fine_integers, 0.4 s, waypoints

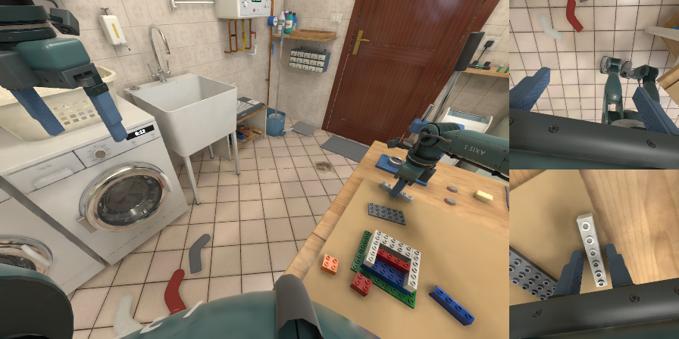R 596 -379 32, 0 0 -100, 74 -67 0, 31. L 333 328 336, 0 0 -100, 0 -100 0, 110. Base. Camera 112 14 488, 74 12 -66, 16 -99 0
59590,-37948,3155,28644,12788,18,3108,33326,32821,33610,-31411,-20,-15,11000,0,0,0

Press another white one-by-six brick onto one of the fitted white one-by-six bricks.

59657,-37936,3167,28644,12788,19,0,33335,32827,33604,-31412,-20,-14,11000,-18,-18,-3
